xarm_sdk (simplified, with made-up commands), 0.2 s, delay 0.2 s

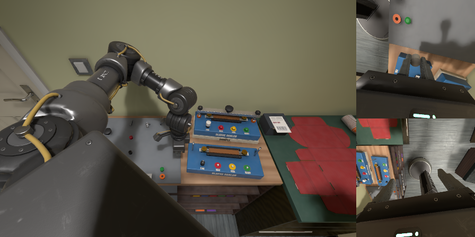R 371 -290 1365, 0 0 -100, -61 -79 0, 110. L 387 276 970, 0 0 -100, 76 65 0, 24. Head 40 49. Camera 111 50 1595, 51 42 -75, 64 -77 0
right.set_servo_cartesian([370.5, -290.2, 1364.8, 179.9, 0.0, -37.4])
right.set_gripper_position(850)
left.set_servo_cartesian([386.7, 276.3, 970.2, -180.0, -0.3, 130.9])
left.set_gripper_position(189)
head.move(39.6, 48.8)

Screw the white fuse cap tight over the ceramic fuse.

right.set_servo_cartesian([370.2, -289.9, 1365.2, 180.0, 0.0, -37.5])
left.set_servo_cartesian([425.7, 186.1, 975.6, -180.0, 0.2, 130.3])
left.set_gripper_position(142)
